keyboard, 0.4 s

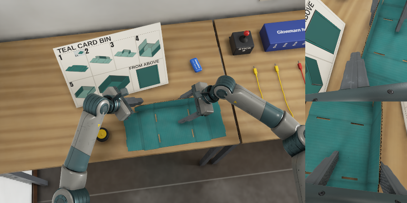R 117 1277 433, -58 81 -8, -16 -1 99, 80. L -54 1200 450, 53 78 35, 56 -1 -83, 0. Base. Camera 2096, 0 94 35, 100 0 0

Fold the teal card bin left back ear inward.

R> x1 L> a6 f43 s2 q5
